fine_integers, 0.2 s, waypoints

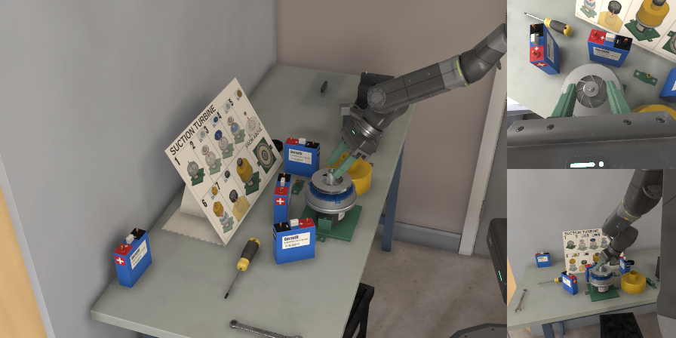R 594 -101 173, 59 17 -79, 30 -96 1, 46. Camera 635 1287 1129, 10 -82 -57, -99 -10 -3
59405,-10080,17261,-28587,-4359,-9794,4585

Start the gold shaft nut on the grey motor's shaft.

58972,-11251,20647,-28663,-6656,-10441,4585
